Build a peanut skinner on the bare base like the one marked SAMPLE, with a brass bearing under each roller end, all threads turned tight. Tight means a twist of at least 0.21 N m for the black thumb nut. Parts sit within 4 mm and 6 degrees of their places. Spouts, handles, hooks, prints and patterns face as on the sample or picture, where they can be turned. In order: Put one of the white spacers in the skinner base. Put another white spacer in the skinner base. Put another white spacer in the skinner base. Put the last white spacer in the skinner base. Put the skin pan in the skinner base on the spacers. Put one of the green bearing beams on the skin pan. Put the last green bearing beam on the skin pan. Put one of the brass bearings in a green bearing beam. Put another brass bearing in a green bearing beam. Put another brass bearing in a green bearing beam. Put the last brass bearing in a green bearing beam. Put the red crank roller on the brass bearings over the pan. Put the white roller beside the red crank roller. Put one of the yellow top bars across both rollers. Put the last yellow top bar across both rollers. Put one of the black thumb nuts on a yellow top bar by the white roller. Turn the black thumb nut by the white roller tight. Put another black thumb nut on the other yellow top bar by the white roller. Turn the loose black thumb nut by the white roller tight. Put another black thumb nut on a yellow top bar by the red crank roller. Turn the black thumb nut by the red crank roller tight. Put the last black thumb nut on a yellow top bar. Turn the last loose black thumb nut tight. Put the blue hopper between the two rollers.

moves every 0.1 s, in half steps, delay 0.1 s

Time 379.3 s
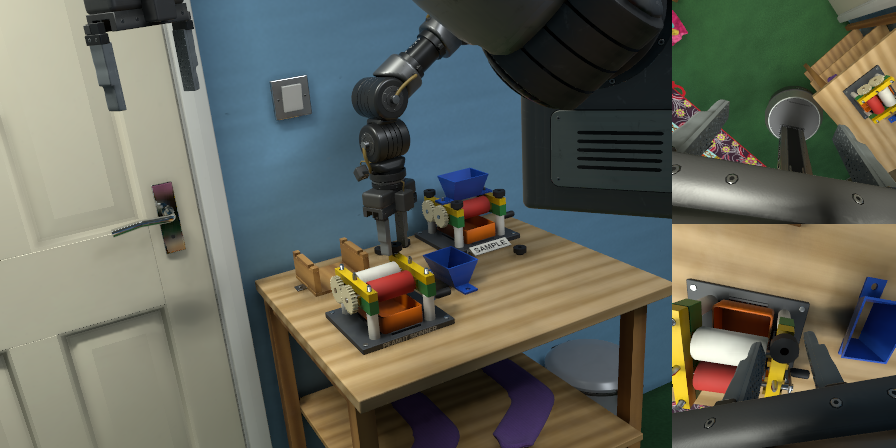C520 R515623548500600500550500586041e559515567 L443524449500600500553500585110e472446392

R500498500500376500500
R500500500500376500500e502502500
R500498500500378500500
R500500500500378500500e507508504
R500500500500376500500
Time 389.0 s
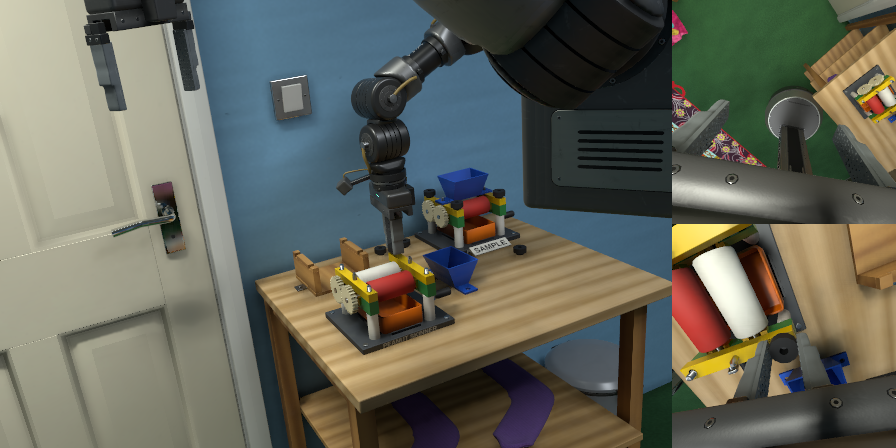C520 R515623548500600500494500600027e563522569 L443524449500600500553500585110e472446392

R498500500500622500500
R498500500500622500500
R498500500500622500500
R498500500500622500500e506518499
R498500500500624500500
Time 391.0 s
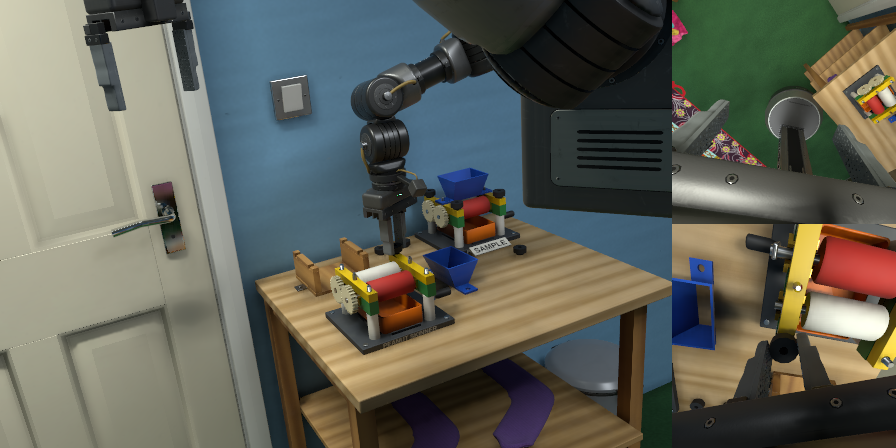C520 R515623548500600500425500434027e567533569 L443524449500600500553500585110e472446392

hold
hold
R500500500500500500514
R500500500500492500500
R500500500500452500500
R500500498500410500500
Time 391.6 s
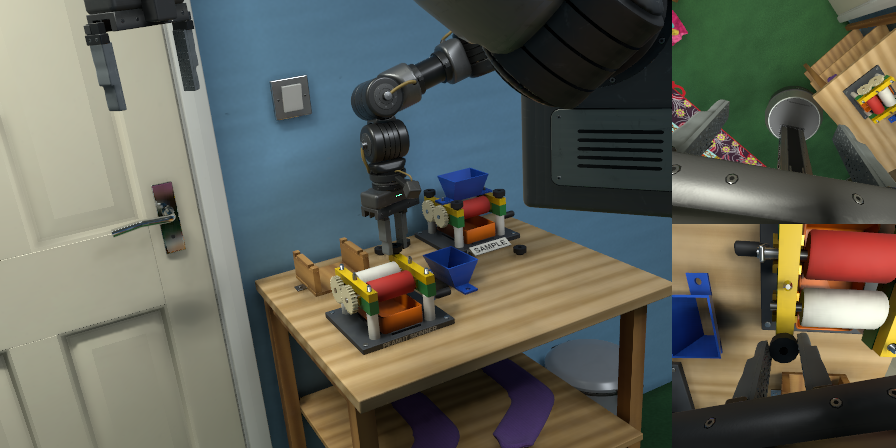C520 R515623548500600500426500433041e567532569 L443524449500600500553500585110e471446392

R500500498500384500500e493476503
R500500500500380500500
R500500500500378500500
R500500500500378500500
R500500500500378500500
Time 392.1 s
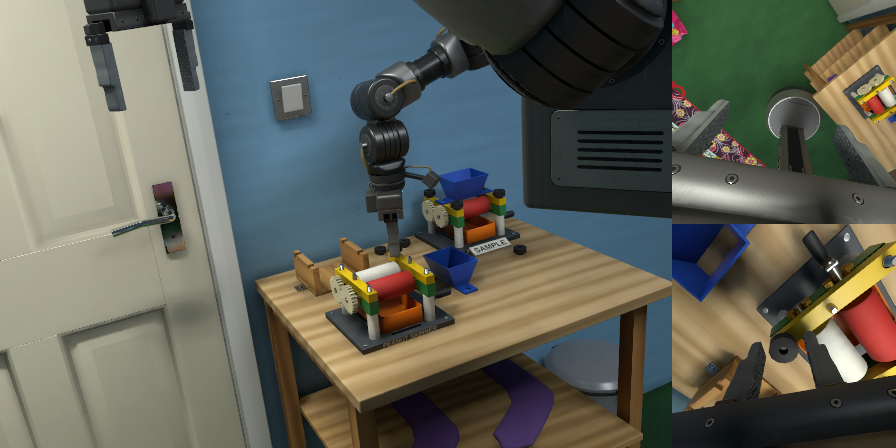C520 R515623548500600500513500401041e565528569 L443524449500600500553500585110e472446392

R500498500500378502500e490474500
R500498500500378502500
R500498500500378500500
R500500498500378500500
R500500500500378500500e488474498
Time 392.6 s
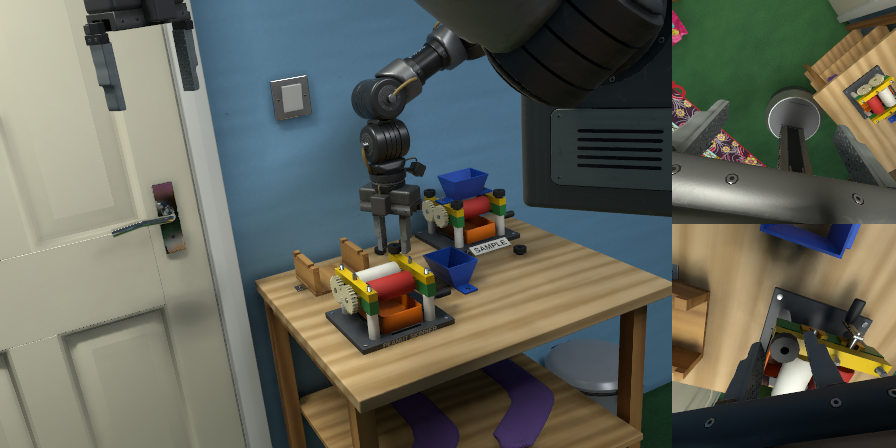C520 R515623548500600500592500461041e563522569 L443524449500600500553500585110e471446392

R502500500500378500500
R500498500500378500500
R500498500500378500500
R500500500500378500500
R500500500500378500500
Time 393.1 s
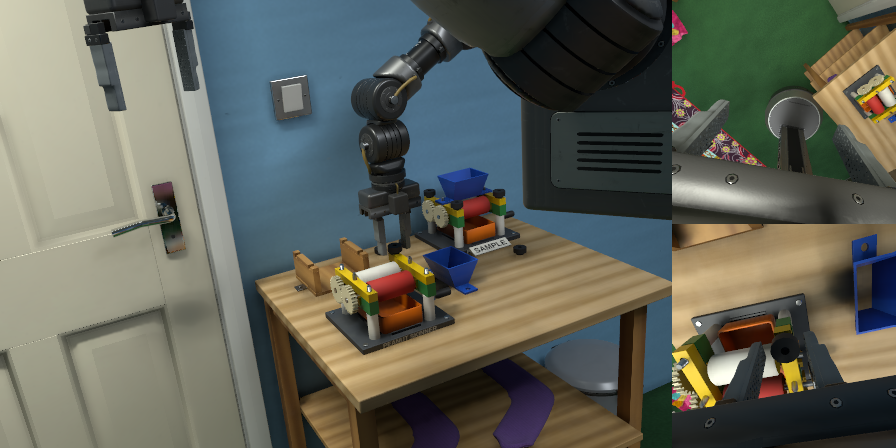C520 R515623548500600500574500568041e560517567 L443524449500600500553500585110e472447392

R500500500500378500500e495492497
R500500498500376500500e502502500
R502500500500378500500
R500500500500378500500e502502500
R500498500500378500500
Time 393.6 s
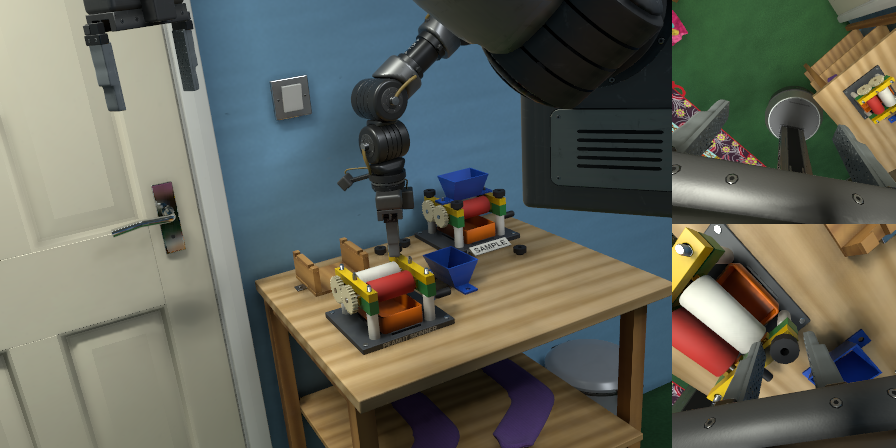C520 R515623548500600500479500598041e559515567 L443524449500600500553500585110e471446392

R500500500498378500500e507506504
R500500500498378500500
R502500500500378500500e505504503
R500498500500378502500
R502500498500378500500
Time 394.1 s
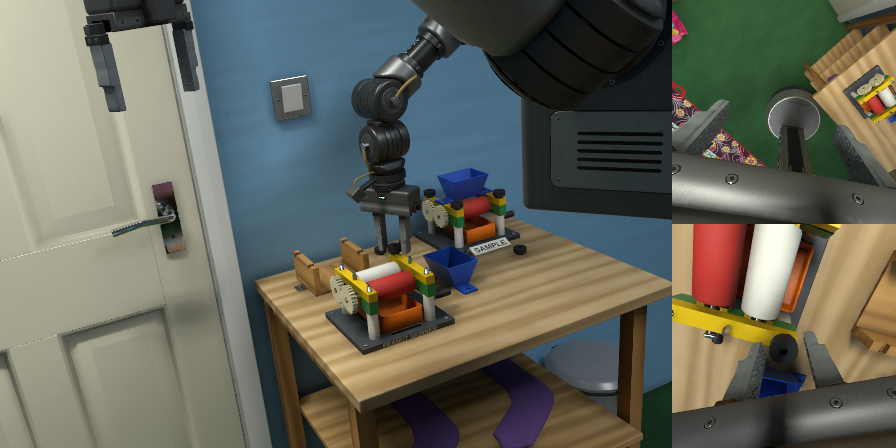C520 R515623548500600500405500533041e559515567 L443524449500600500553500585110e472447392

R500500498500384500500
R498498498500422500500
R500500500
hold
hold
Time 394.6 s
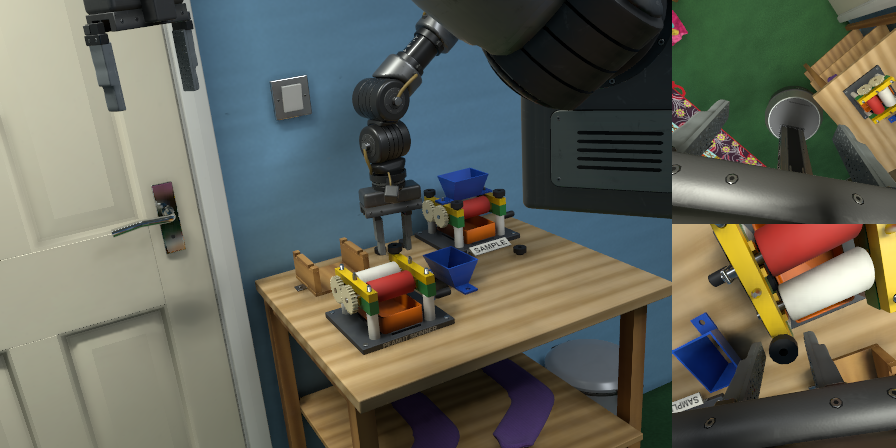C520 R515623548500600500402500478041e557512566 L443524449500600500553500585110e472447392

hold
R500500500500500500477
R498500500500508500500
R498500500500546500500
R500500500500590500500
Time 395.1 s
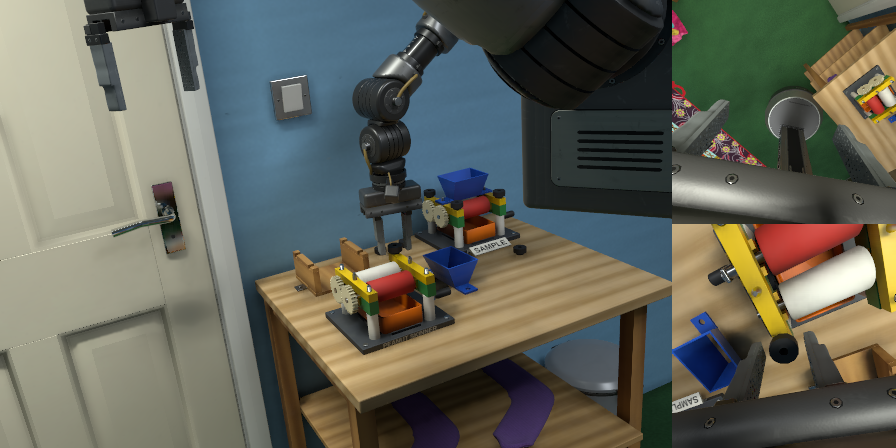C520 R515623548500600500401500489028e558513566 L443524449500600500553500585110e472447392

R500500500500616500500
R500500500500622500500
R500500500500622500500
R500500500500622500500e511520504
R498500500500624500500
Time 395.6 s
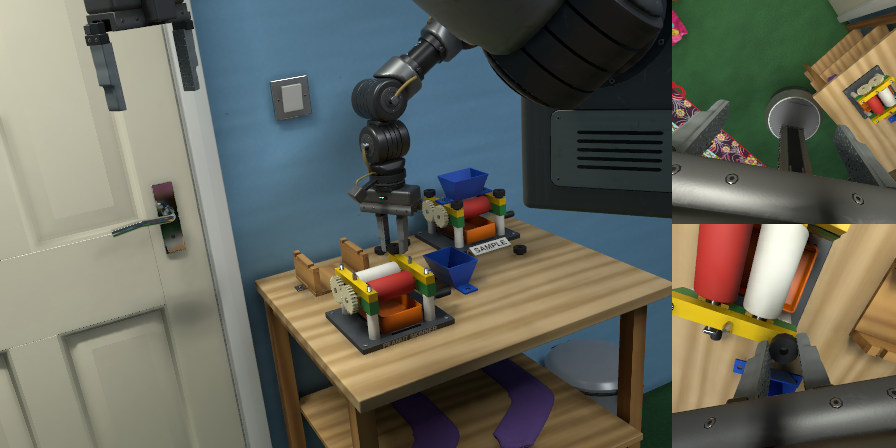C520 R515623548500600500438500578028e561519568 L443524449500600500553500585110e472446392

R498500500500622500500
R498500500500622500500
R498500500500622500500
R500500500502622500500
R500500500502622500500
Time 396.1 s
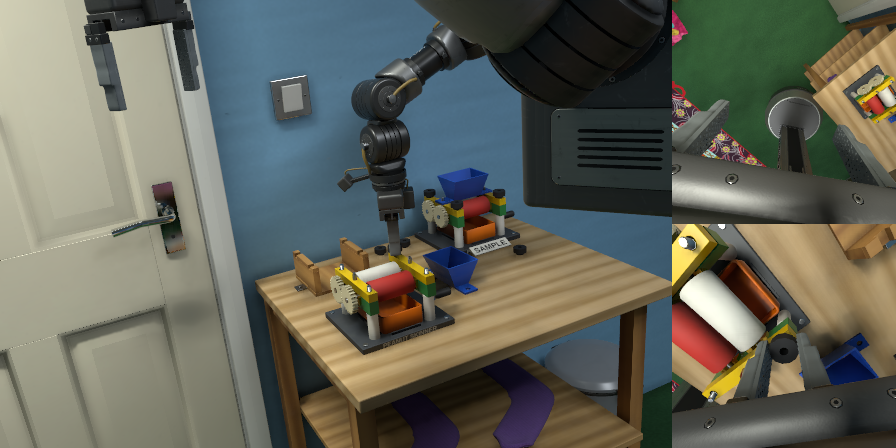C520 R515623548500600500525500597028e565525569 L443524449500600500553500585110e471446392

R500500500500622500500e508516502
R498500500500622500500
R498500500500622500500
R498500500500622500500
R498500500500622500500e498506498
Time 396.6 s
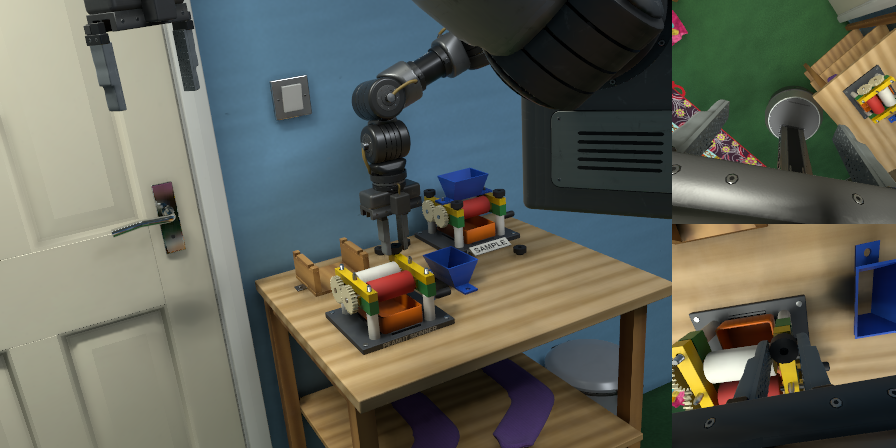C520 R515623548500600500596500527028e567530569 L443524449500600500553500585110e472447392

R500500500500622500500
R498500500500622500500e496494499
R500500500500624500500e496496499
R498500500500622500500
R498500500500622500500e496496499
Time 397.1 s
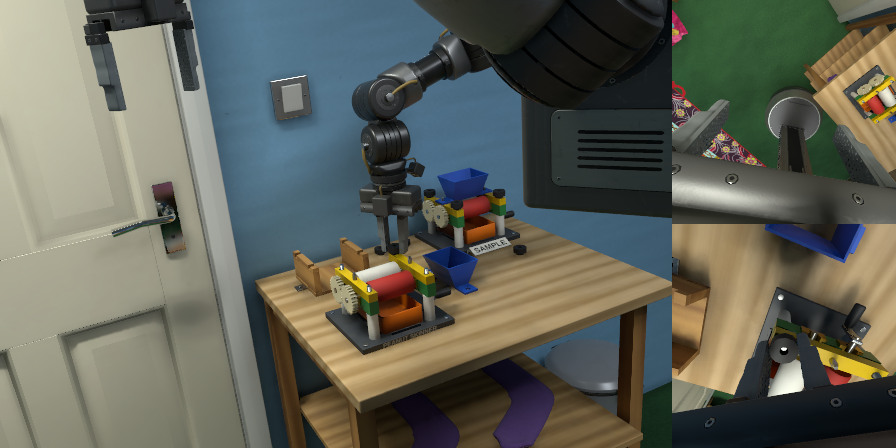C520 R515623548500600500572500431028e567531569 L443524449500600500553500585110e472446392

R498500500500622500500
R498500500498622500500e498496500
R498500500498624500500e500500500
R498500500500622500500
R498500500500622500500
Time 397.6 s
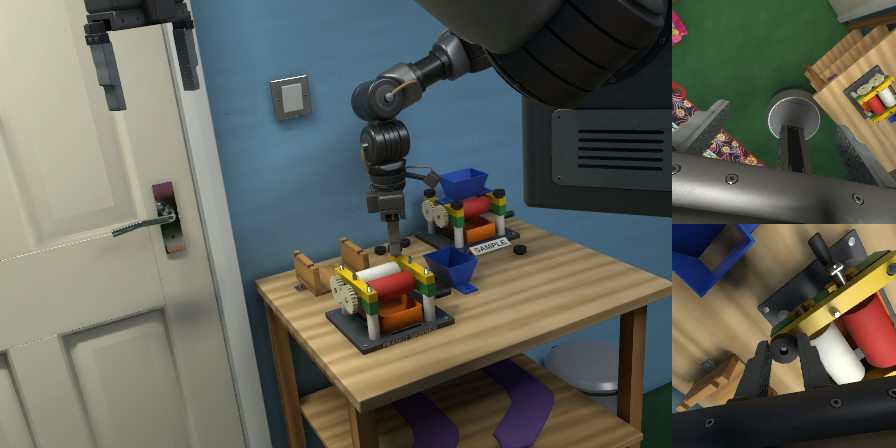C520 R515623548500600500468500405028e566531569 L443524449500600500553500585110e472447392

R498500500500616500500
R498500500500576500500
R498500500500534500500
hold
hold
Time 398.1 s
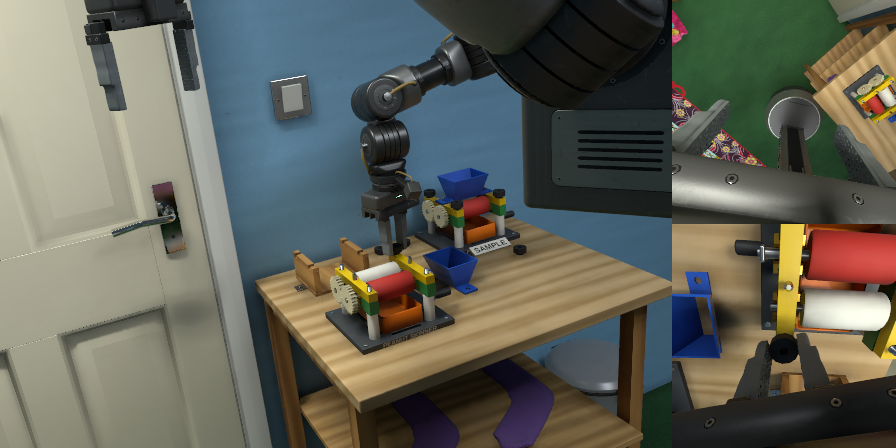C520 R515624548500600500423500437028e568534568 L443524449500600500553500585110e472447392

R498500500500498500513
R498500500500490500500e498490502
R498500500500454500500
R500498498500412500500
R502500498500388500500
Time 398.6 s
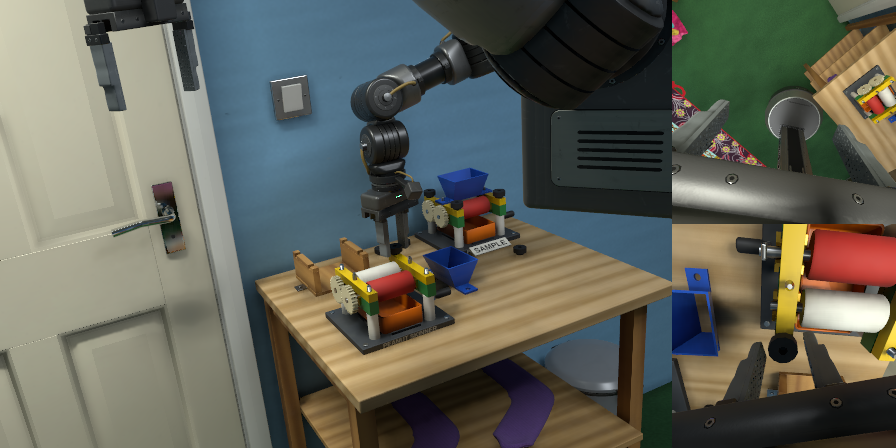C520 R515624548500600500436500423041e567532569 L443524449500600500553500585110e472447392

R502498500500382500500
R502500500500382500500e493474503
R500500500500380500500
R500500500500380500500
R500500500500382500500
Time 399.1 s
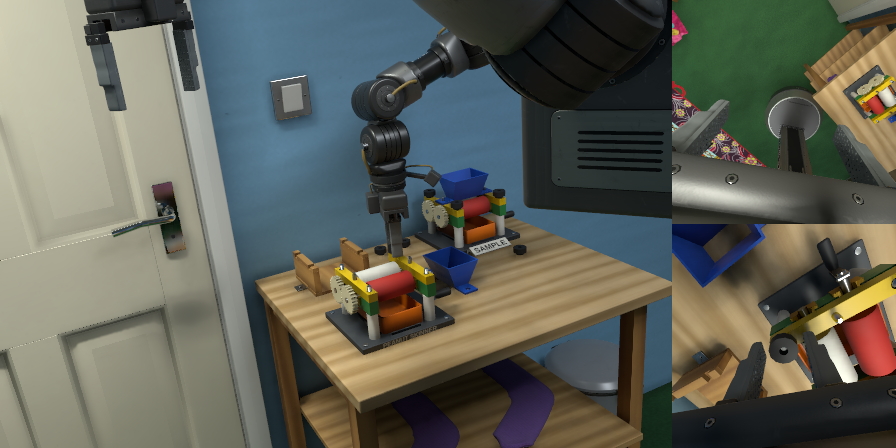C520 R515624548500600500539500408041e565527569 L443524449500600500553500585110e472447392

R500500498500382500500
R500500500500384500500e488474498
R500498500500382500500
R500498500500382500500
R500500500500382500500
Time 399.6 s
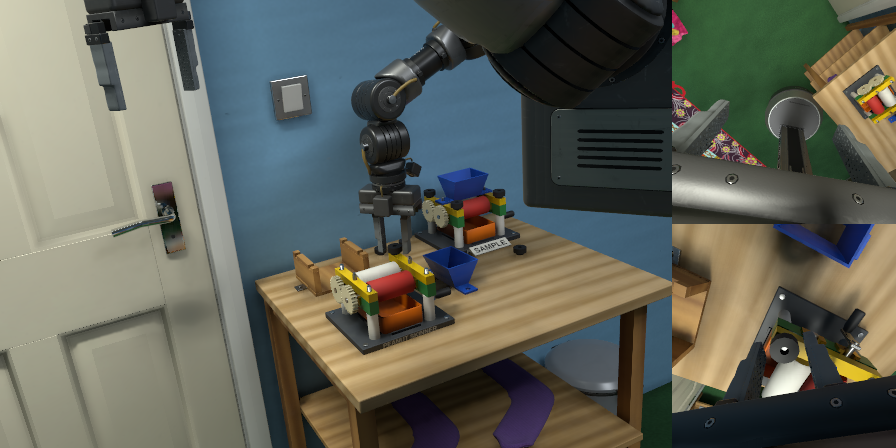C520 R515623548500600500596500473041e563522568 L443524449500600500553500585110e471446392

R500500500500382500500e485476495
R500498500500382500500
R502498498500382500500
R502500500500384500500
R500500500500382500500e495492497
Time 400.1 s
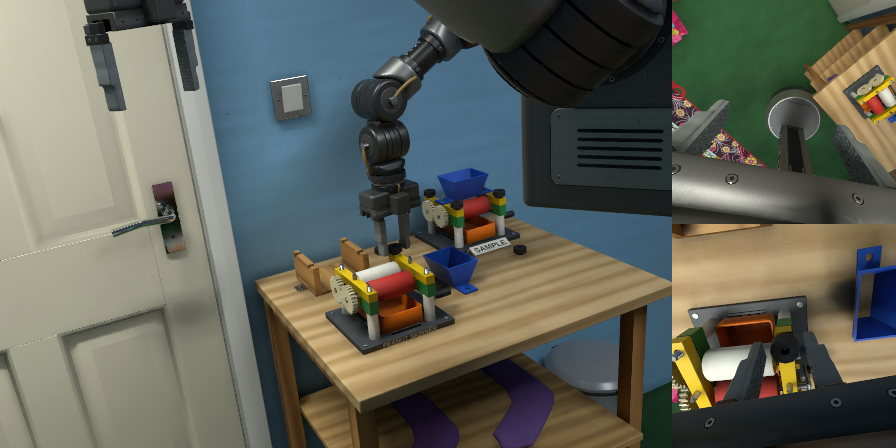C520 R515623548500600500568500573041e560516567 L443524449500600500553500585110e471446392

R500500500500380500500
R500500500500380500500e500500500
R500500500500382500500
R500500500500384500500e507504504
R500498500500384500500
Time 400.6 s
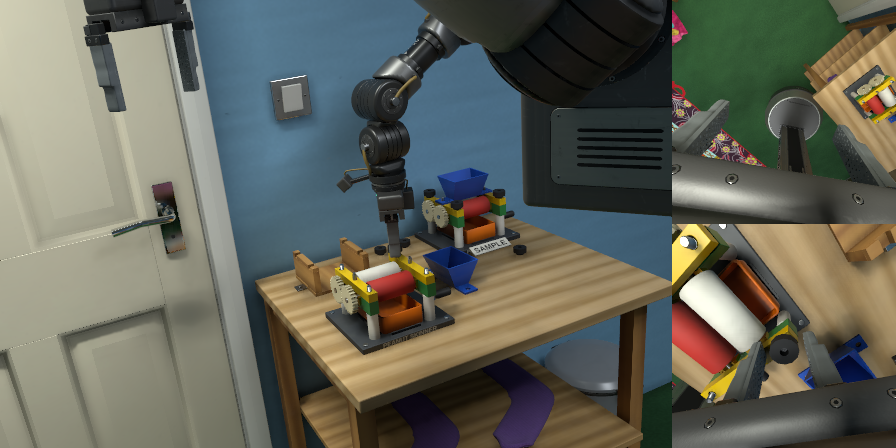C520 R515623548500600500474500597041e559515567 L443524449500600500553500585110e471446392

R502500500498382500500e505508503
R500498500500382500500
R500500500500390500500e502506500
R498500500500426500500
hold
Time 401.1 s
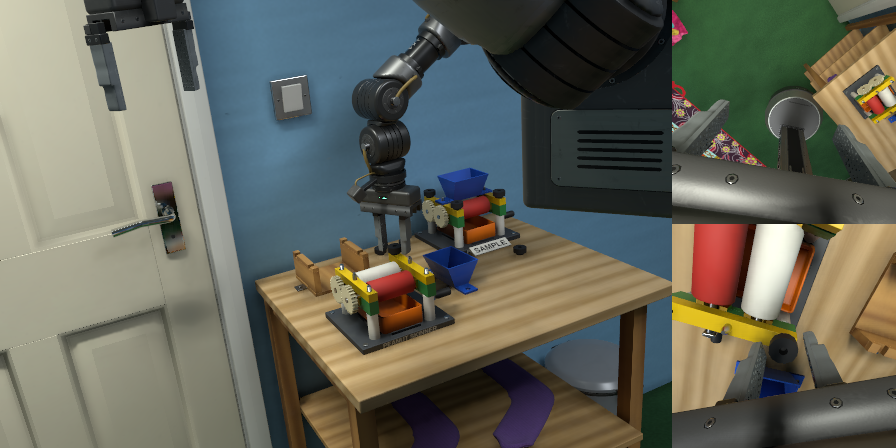C520 R515623548500600500408500540041e559516567 L443524449500600500553500585110e471446392

R500500500500494500500
hold
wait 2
R500500500500500500478
R500500500500508500500
R500500498500546500500
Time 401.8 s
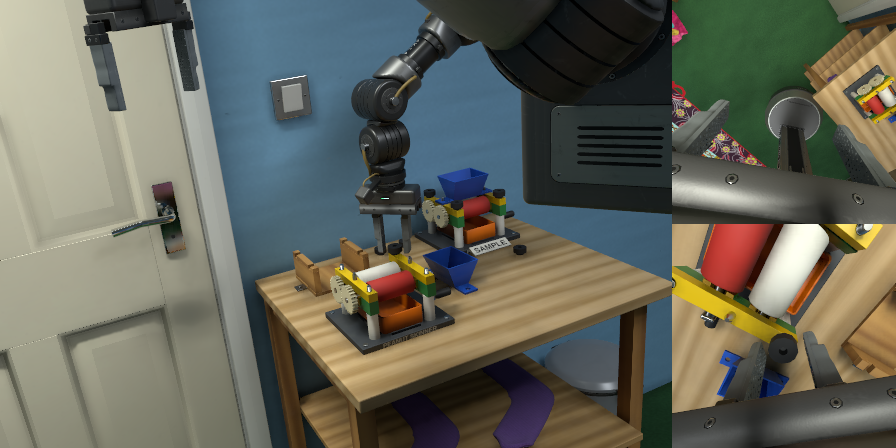C520 R515623548500600500408500539037e559516567 L443524449500600500553500585110e471446392

R500500498500588500500
R498500500500612502500
R500500500500618500500
R500500500500620500500
R500500500500620500500
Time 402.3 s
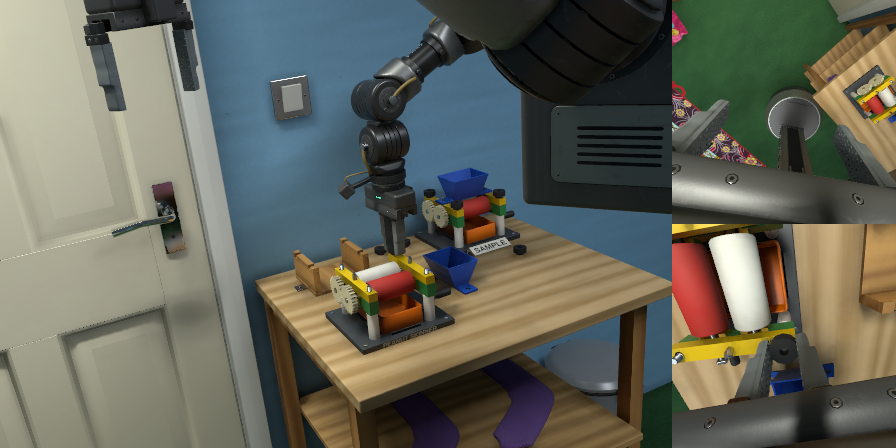C520 R515623548500600500470500595026e562522568 L443524449500600500553500585110e471446392

R500500500500620500504
R500500500500620500500
R500500500502620500500e508518502
R500500500502620500500
R500500500500620500500
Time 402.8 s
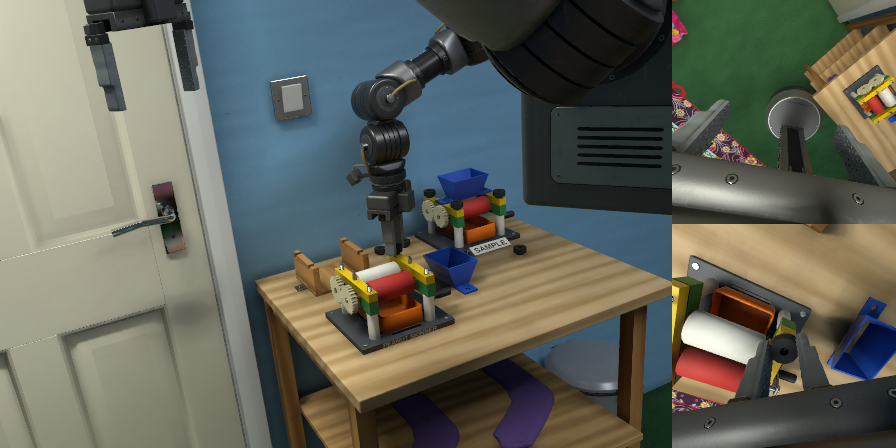C520 R515624548500600500573500569026e565527569 L443524449500600500553500585110e471446392

R500500500500618500500
R500500498500618500500
R500500498500614500500e500504500
R498500498500596500500
R498500498500576500500e496496499
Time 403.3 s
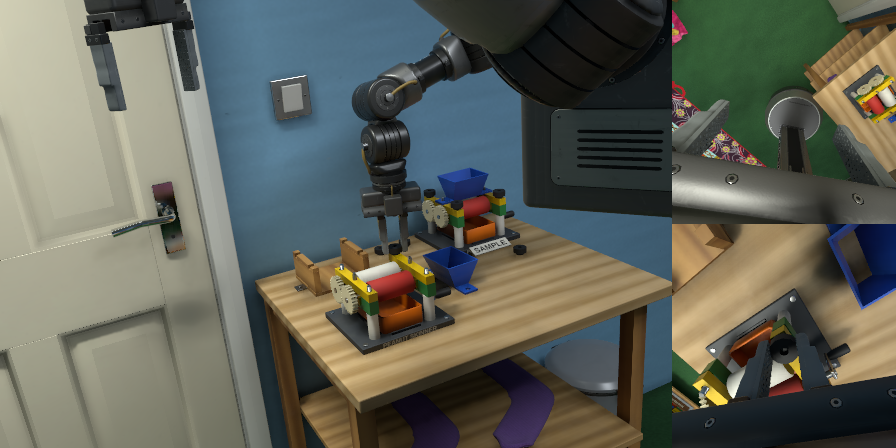C520 R515624549500600500599500485026e567530569 L443524449500600500553500585110e472447392

R498500498500564500500
R498500500500558500500
R498500500500556500500e496496499
R498500500500558500500
R498500500500558500500e496496499
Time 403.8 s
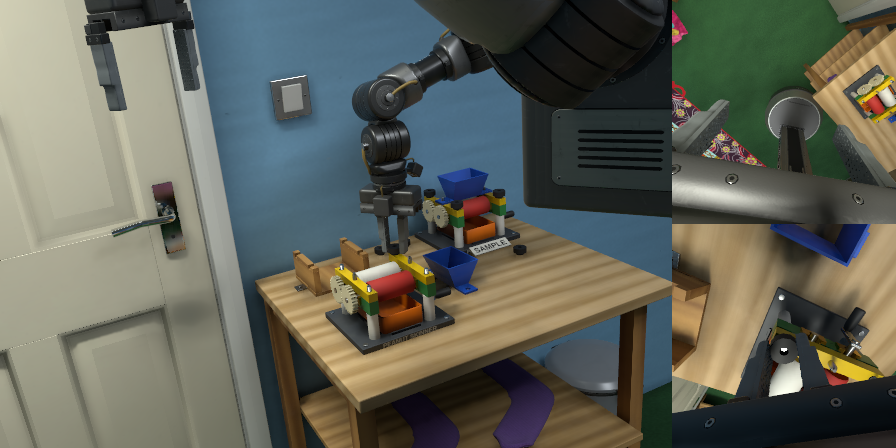C520 R515624548500600500580500440026e567530569 L443524449500600500553500585110e471446392

R498500500500558500500
R498500500500558500500
R498500500500560500500e498500500
R498500500500562500500e498488502
R500500500500560500500
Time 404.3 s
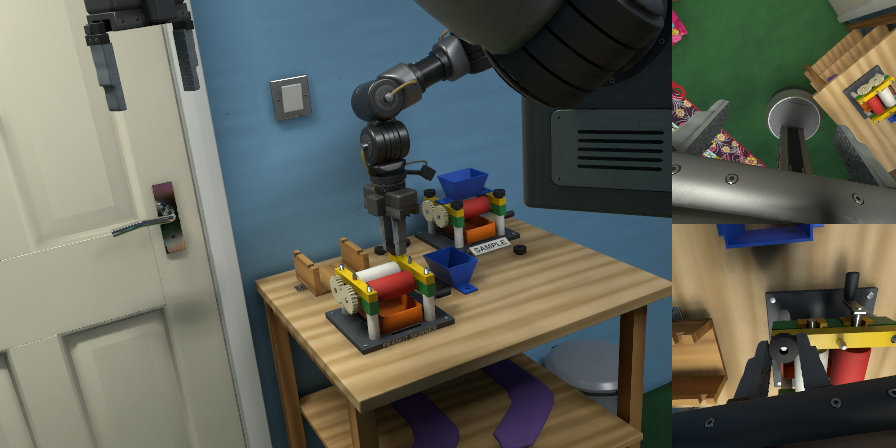C520 R515624548500600500548500412028e566530569 L443524449500600500553500585110e472447392

R500500500500560500490
R502500500500556500500
R502500500500544500500
R500500500500528500500
R500500500500514500500
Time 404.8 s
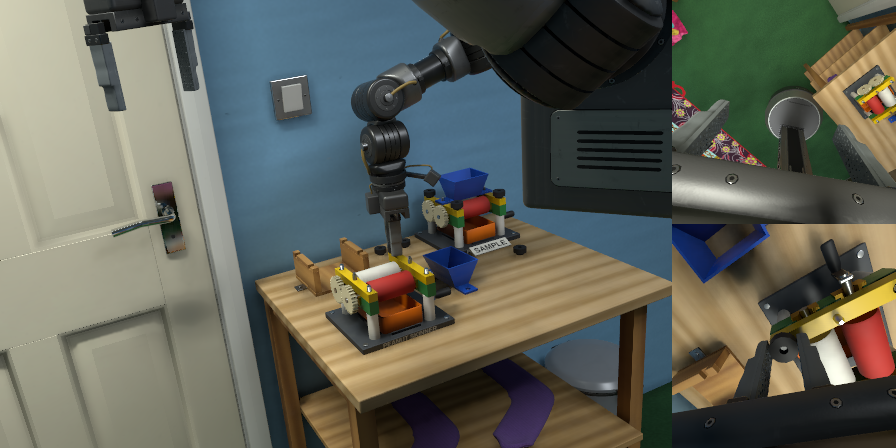C520 R515624548500600500509500400027e567531569 L443524449500600500553500585110e472447392

hold
hold
hold
R500500500500520500500e496486501
R500500500500540500500
R500500500500548500500
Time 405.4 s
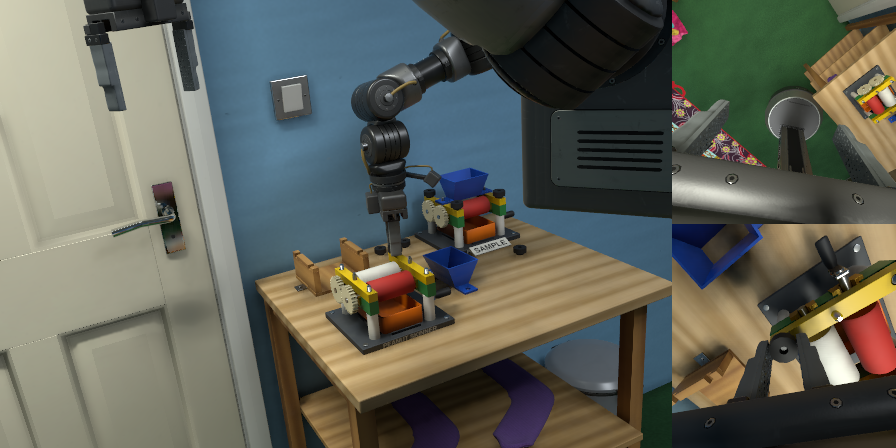C520 R515624548500600500496500400026e566530569 L443524449500600500553500585110e472447392

R500500500500546500500
R500500500500540500500
R500500500500528500500e500498500
R500500498500516500500
hold
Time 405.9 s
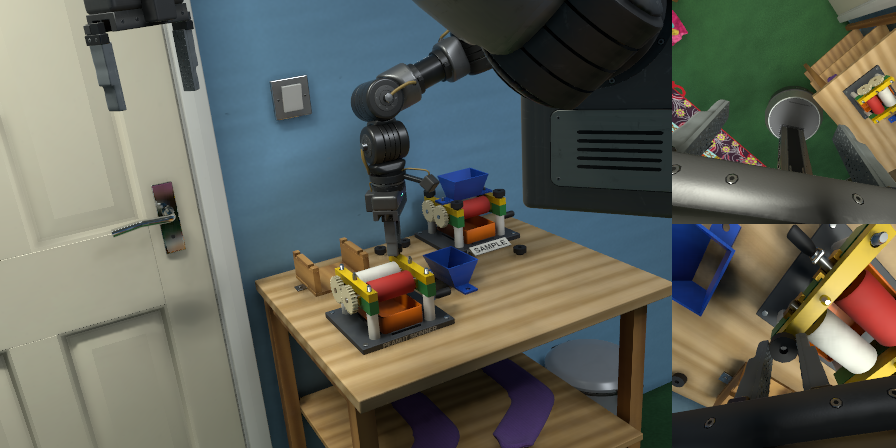C520 R515624548500600500472500404026e566531569 L443524449500600500553500585110e471446392

hold
R500500498500504500518
hold
hold
hold
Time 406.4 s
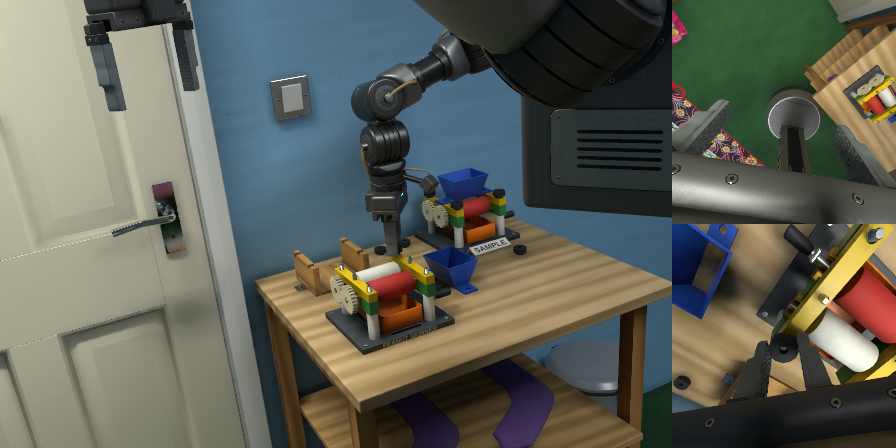C520 R515624548500600500470500405044e566531569 L443524449500600500553500585110e471446392

R500496500
R502478502500496500500e499476506
R507460506500490500500e502458511
R525452516500478500500e522452521
R548460524500468500500e543464528
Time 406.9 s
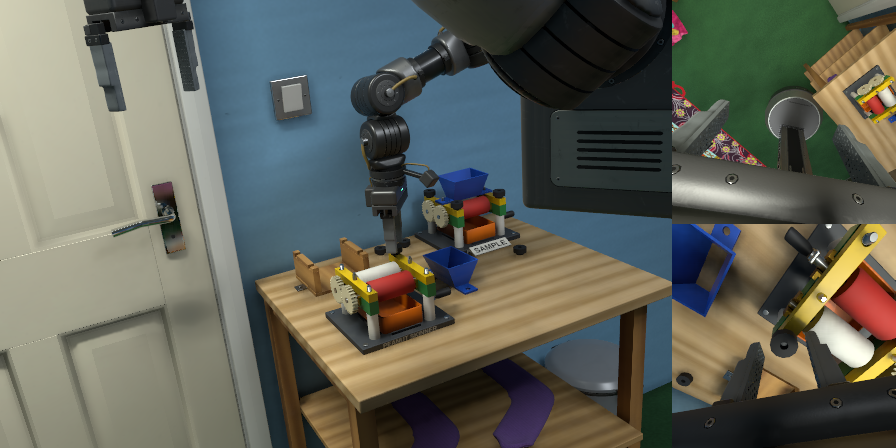C520 R516619549500600500474500403044e568524571 L443524449500600500553500585110e471446392

R564478534498462500500e561476531
R569494539498460500500e566486528
R571508542500460500500e566494524
R571514542500460500500e571494523
R570518537500460500500
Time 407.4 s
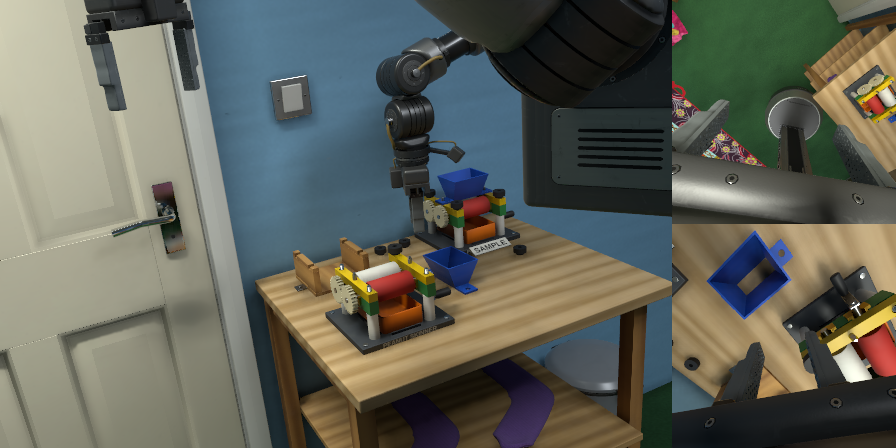C520 R532616558500600500507500400044e584521578 L443524449500600500553500585110e471446392

R568518537500460500500
R568522537500460500500
R567524539500460500500
R567526539500460500500
R567528539500460500500
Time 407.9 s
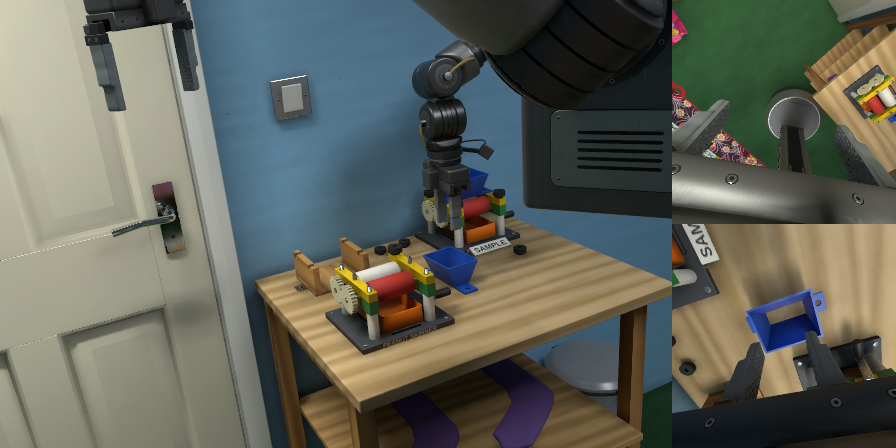C520 R548621567500600500540500408044e600521581 L443524449500600500553500585110e472447392

R565528538500460500500
R566528536502460500500
R566530536502460500500
R566532536500462500500
R564532536500460500500
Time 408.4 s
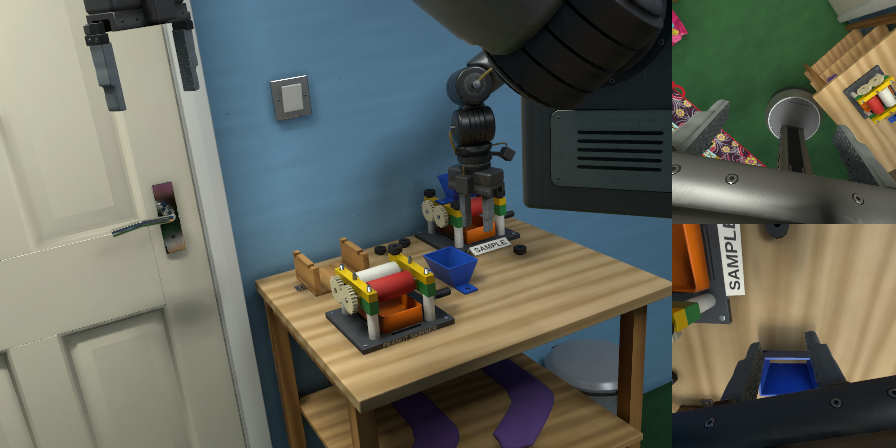C520 R566629578500600500571500429044e615523581 L443524449500600500553500585110e472447392

R564534536500460500500
R564534536500460500500
R564536536500460500500
R558536533500462500500
R553536530502466500500
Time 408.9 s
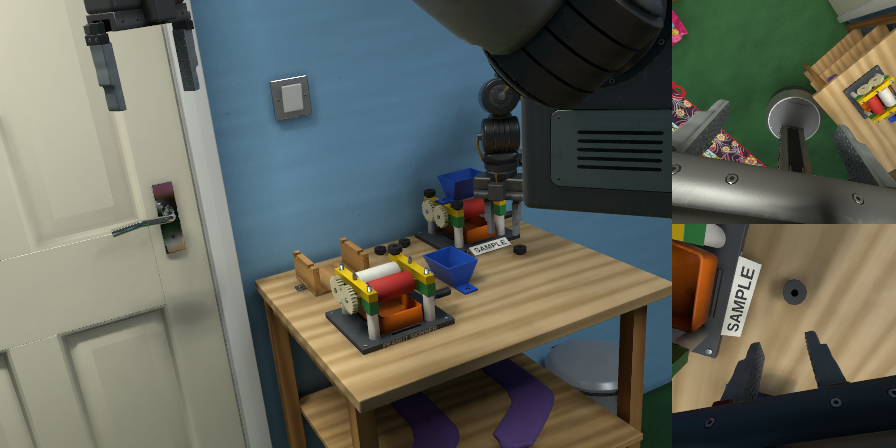C520 R581638587500600499590499457044e624524580 L443524449500600500553500585110e472447392

R536532522502474500500
R522528513500482500500
R509516504
hold
hold
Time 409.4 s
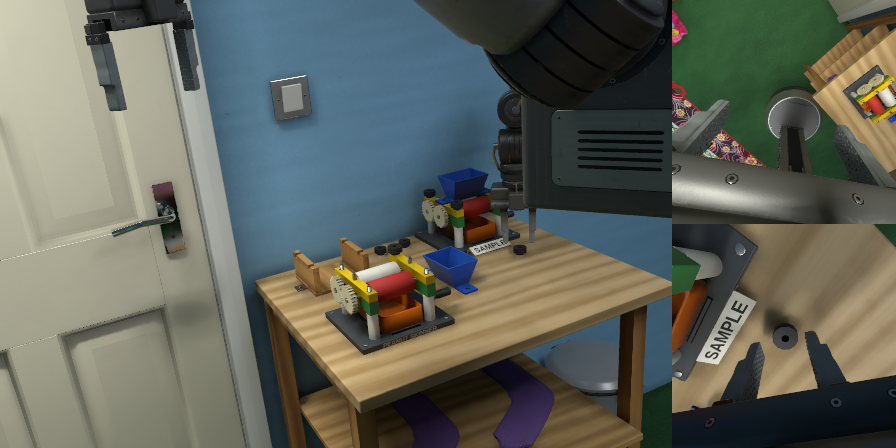C520 R587643590500600500595500469044e625526580 L443524449500600500553500585110e472447392

hold
hold
R500516500500500500506
R500530500
R498530500
R498520500
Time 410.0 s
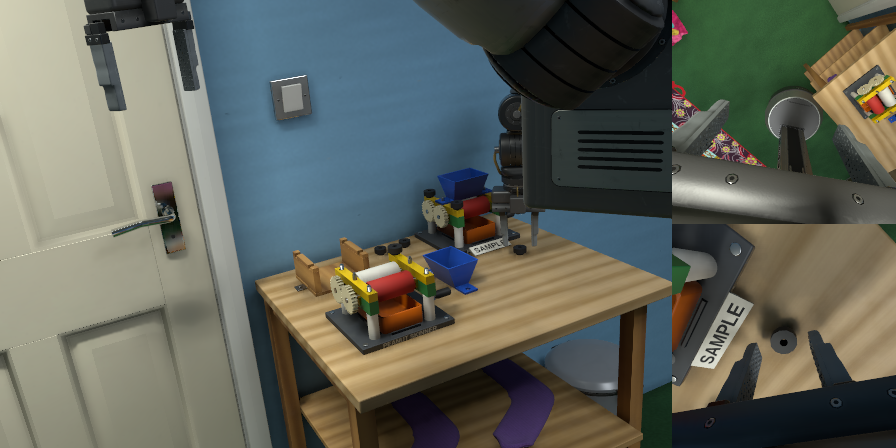C520 R587647590500600500595500469050e623529579 L443524449500600500553500585110e472447392

R500512500
R502508498
R500504498
hold
hold
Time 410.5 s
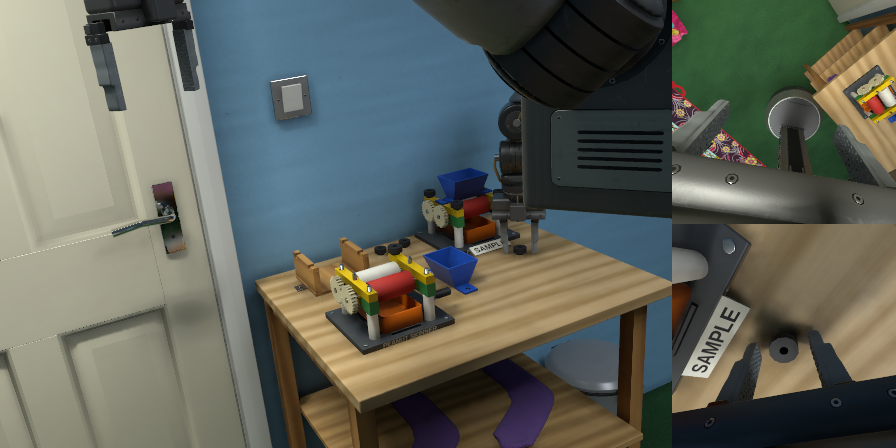C520 R587650590500600500595500469050e622530579 L443524449500600500553500585110e472447392

hold
R500500500502498500468
hold
hold
hold
hold
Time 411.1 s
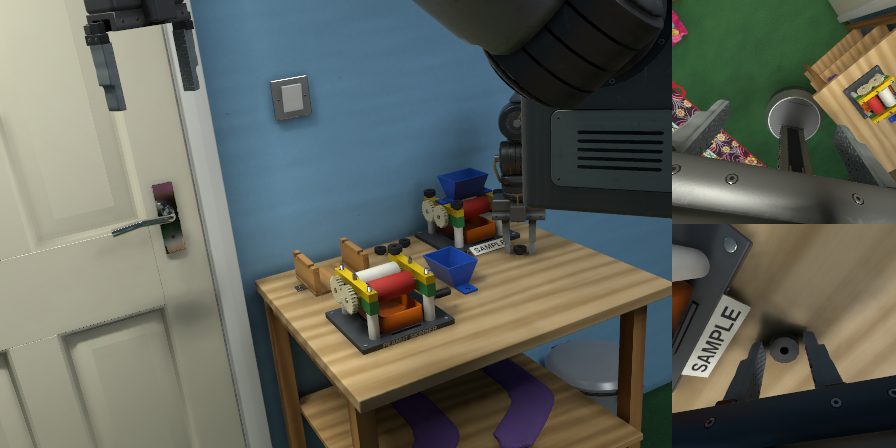C520 R587650590500600501595500470028e622530579 L443524449500600500553500585110e472447392

hold
R500498500
R500496500
R498484500500498500500
R496468497500490500500
R486450491500480500500
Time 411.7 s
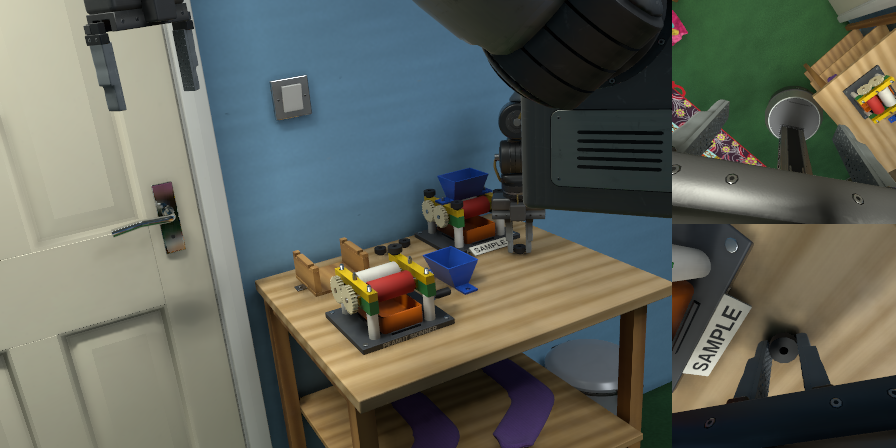C520 R586648590500600501596500471027e624528580 L443524449500600500553500585110e472447392

R471436484500470500500e503462507
R452432474498462500500
R441436469498460500500
R432444463500460500500
R426452462500460500500
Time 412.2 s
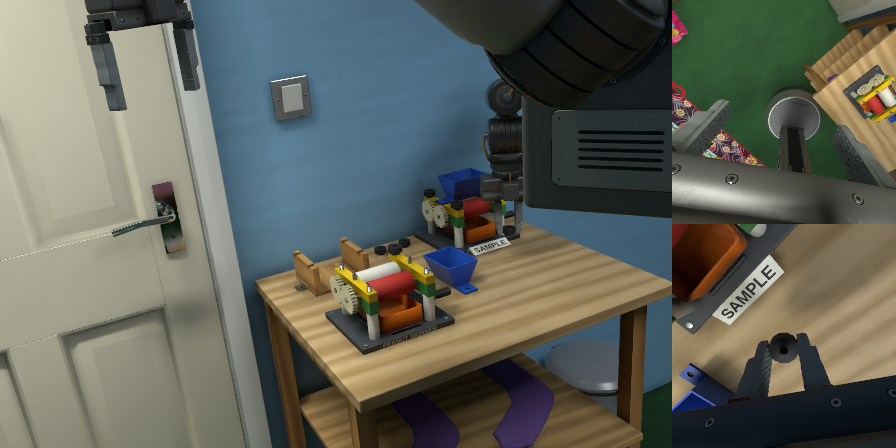C520 R575632583499600500600501502027e621521581 L443524449500600500553500585110e472447392

R423460459500460500500
R423464459500460498500
R421468457500460498500
R419470456500460500500e420486500
R421474457498460500500e419482497
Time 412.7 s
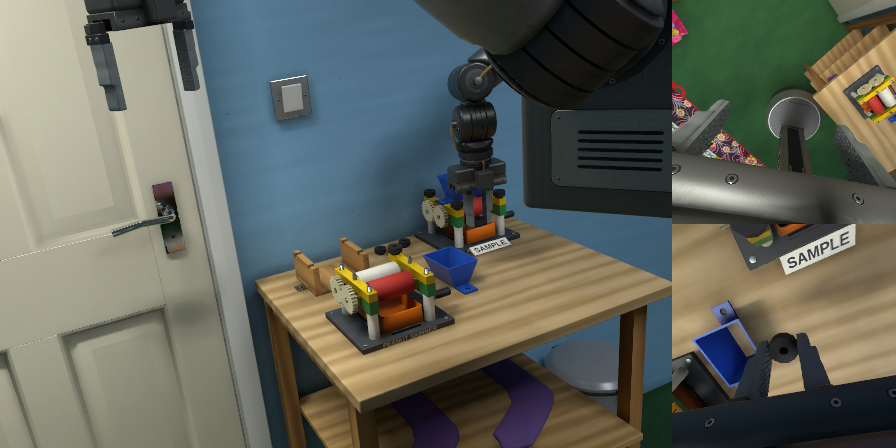C520 R558623574500600501595500532027e605518582 L443524449500600500553500585110e472447392

R419474456500460500500e418486493
R419478456500460500500e417488489
R417478456500460500500e417490485
R417482456500460500500e416494480
R417484456500460500500e415494476
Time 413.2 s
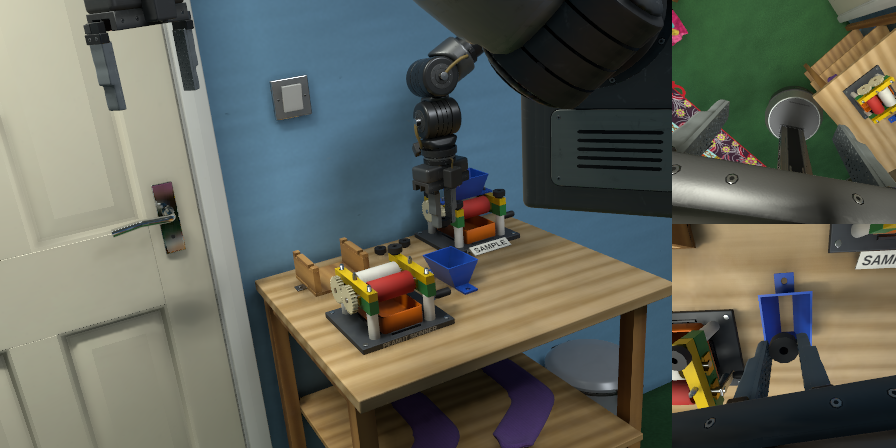C520 R536617562500600500576500565027e585515579 L443524449500600500553500585110e472447392

R417486456500460500500e416490472
R417486456500460500500
R419488456500460500500
R417490456500460502500
R417494456500462502500
